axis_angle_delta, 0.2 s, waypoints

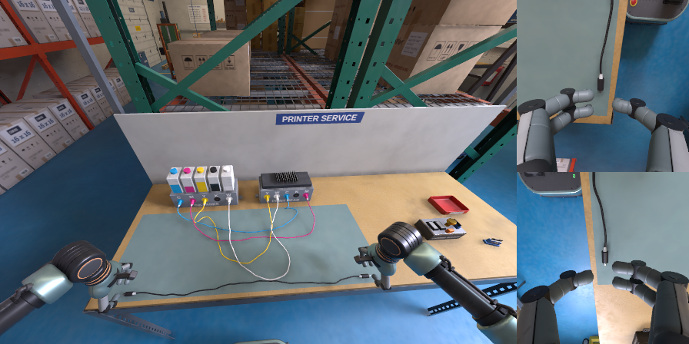R 328 -406 933, 0 -12 -99, 100 3 0, 23, tips 0 -21 130, 12 20 130, -12 20 130. L 324 431 932, 1 11 -99, -100 -1 -1, 23, tips 0 20 130, 12 -19 131, -12 -20 131. Base. Camera 132 1 1589, 75 -5 -66, -6 -100 0

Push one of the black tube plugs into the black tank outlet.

right position: 0.2 -0.3 -0.2; rotation: 0.85 0.52 -0.02 0.3; thumb: 0.0 -0.1 0.0; index: 0.0 0.0 0.0; middle: 0.0 0.0 0.0
left position: 0.3 -0.3 0.0; rotation: 0.81 0.58 0.06 0.3; gripper: 2.3; thumb: 0.0 0.0 0.0; index: 0.0 0.0 0.0; middle: 0.0 0.0 0.0
base: 0.1 -0.2 0.0
